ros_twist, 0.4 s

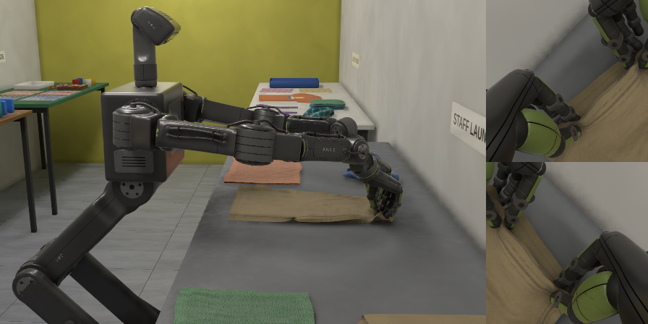R 678 -62 31, 0 15 -99, 93 36 6, 1, tips 18 32 124, 22 49 125, 8 48 126, -12 47 121, -28 49 109. L 679 59 34, 2 -14 -99, -93 37 -7, 0, tips 17 -38 124, 22 -53 126, 5 -51 126, -13 -47 121, -28 -49 109. Base. Camera 435 -1586 539, -9 97 -24, 100 9 -1

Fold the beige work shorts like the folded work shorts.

right_twist: {linear: {x: 0.000, y: -0.034, z: -0.013}, angular: {x: -0.01, y: 0.01, z: 0.00}}
right_gripper: {position: 0.000}
right_thumb: {thumb_x: 0.000, thumb_y: 0.000, thumb_z: 0.000}
right_index: {index_x: 0.000, index_y: 0.000, index_z: 0.000}
right_middle: {middle_x: 0.000, middle_y: 0.000, middle_z: 0.000}
right_ring: {ring_x: 0.000, ring_y: 0.000, ring_z: 0.000}
right_little: {little_x: 0.000, little_y: 0.000, little_z: 0.000}
left_twist: {linear: {x: 0.010, y: -0.033, z: -0.011}, angular: {x: 0.00, y: 0.00, z: 0.00}}
left_gripper: {position: 0.000}
left_thumb: {thumb_x: 0.000, thumb_y: 0.000, thumb_z: 0.000}
left_index: {index_x: 0.000, index_y: 0.000, index_z: 0.000}
left_middle: {middle_x: 0.000, middle_y: 0.000, middle_z: 0.000}
left_ring: {ring_x: 0.000, ring_y: 0.000, ring_z: 0.000}
left_little: {little_x: 0.000, little_y: 0.000, little_z: 0.000}
cmd_vel: {linear: {x: 0.000, y: 0.000}, angular: {z: 0.000}}
